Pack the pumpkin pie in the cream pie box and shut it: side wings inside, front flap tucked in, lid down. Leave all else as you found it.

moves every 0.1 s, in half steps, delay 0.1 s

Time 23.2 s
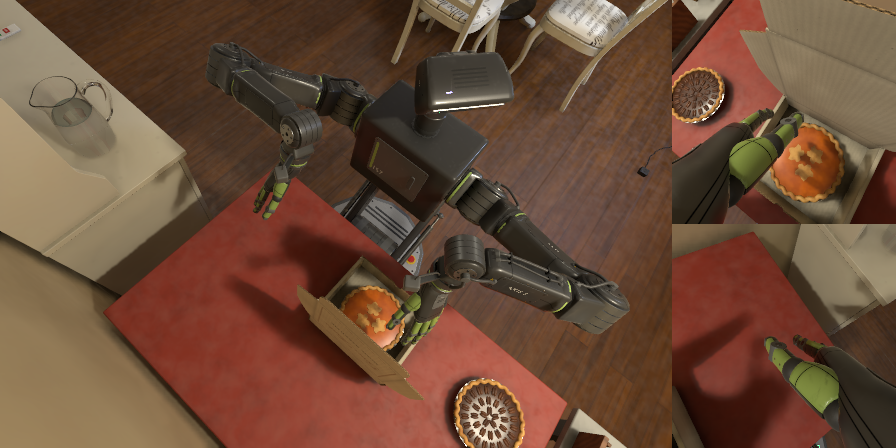C565 R493696346542584466414549513042t568588587i533639602m506651605r478643600l452619587e452662418 L553695296461584537476452584043t569412587i534359599m505349604r478358600l452381588e639662287

Lt480570536i493521518m501524516r508573516l511541517
Lt447583528i493527518m501536516r511596480l523571496
Lt452559513i495519511m501531510r509571451l523565466
Lt465531499i497514506m500519504r504527456l507536458
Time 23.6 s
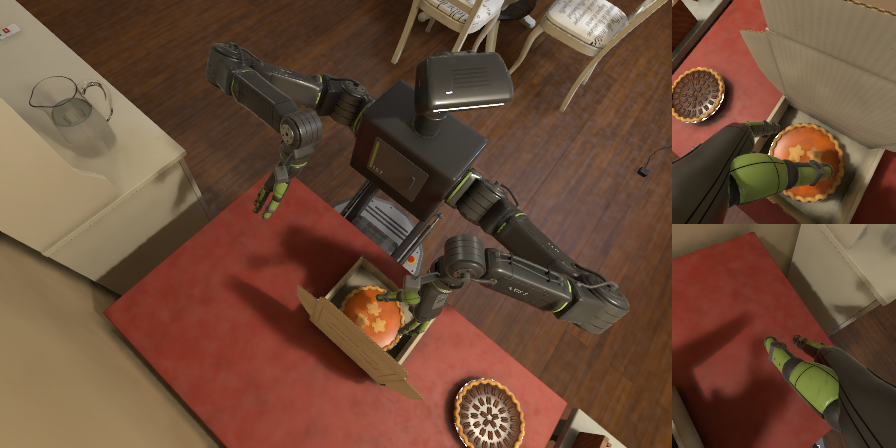C565 R493696346542584466414549513042t568588587i533639602m506651605r478643600l452619587e452662418 L553695296461584537476451584093t538491626i525385620m506382623r488449601l473443598e639662287

Lt486513497i499505502l506508476
Lr500501494l503500490
Lt498503499r500499496
Ri500502497 Ll501499497
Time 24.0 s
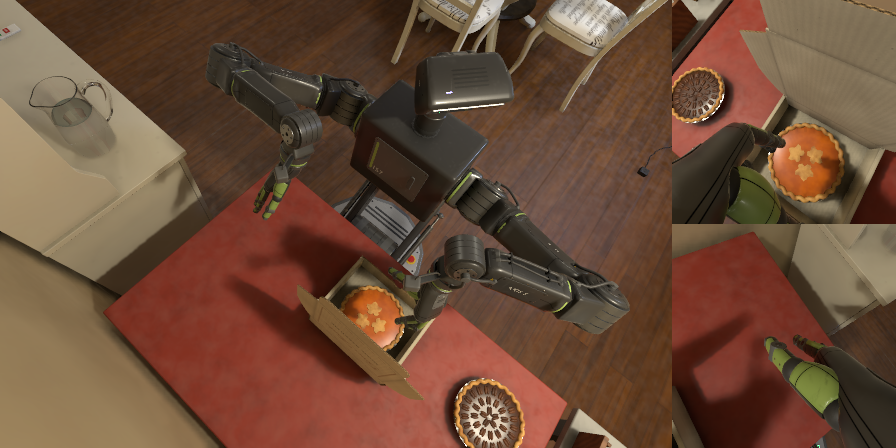C565 R493696346542584466414549513042t568588587i533639602m506651605r478643600l452619587e452662418 L553695296461584537476451584096t516512623i523396625m506394625r490461569l478462562e639662287

Rt502496503i499500500m500499501 Lr500500499
Rt506474517i497492508m500492507r501488510l501498502 Lr500500499
Rt491441533i494480516m500478515r505450522l506478514
Rt457417533i493477516m501465517r510411500l519438511
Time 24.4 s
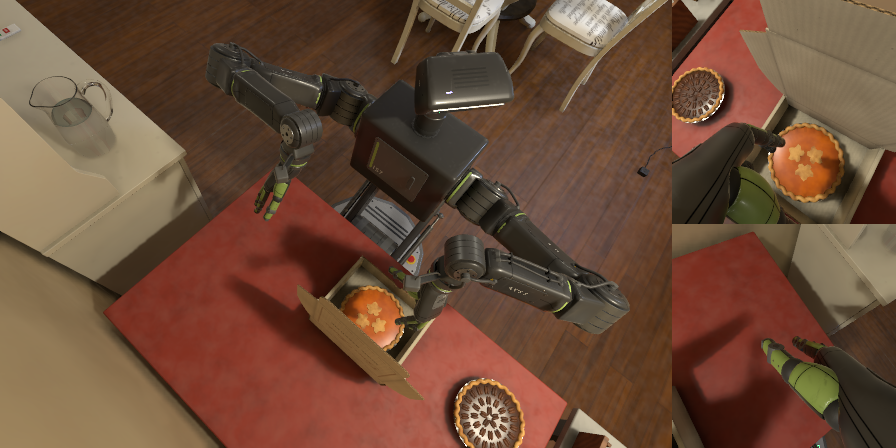C565 R493696346542584466414549513047t572580592i532636605m506649607r478640603l452619588e452662418 L553695296461584537476451584096t515512623i523395625m506394625r490460567l479461560e639662287

Rt444429518i494478512m501466512r510417459l525426478
Ri497486507m500478505r507454447l517450459
Rt481481496r502489466l510484467
Rt494493498l503498489
